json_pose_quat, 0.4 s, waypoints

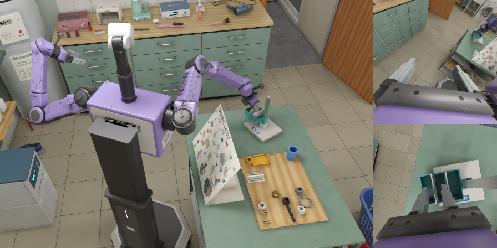R 590 -466 113, 32 -28 -91, -61 -79 3, 33. L 317 451 419, 61 -50 -62, -57 -82 10, 94. Base. Camera -881 -658 1419, 65 28 -70, 36 -93 -3
{"right": {"position": [0.590, -0.466, 0.113], "rotation": [0.085, 0.926, -0.310, 0.199], "gripper": 0.033}, "left": {"position": [0.317, 0.451, 0.419], "rotation": [0.173, 0.865, -0.247, 0.402], "gripper": 0.094}, "base": [0.000, 0.000, 0.000]}

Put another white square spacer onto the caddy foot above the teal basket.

{"right": {"position": [0.515, -0.454, 0.173], "rotation": [0.067, 0.949, -0.215, 0.221]}, "left": {"position": [0.316, 0.452, 0.419], "rotation": [0.173, 0.864, -0.247, 0.402]}}
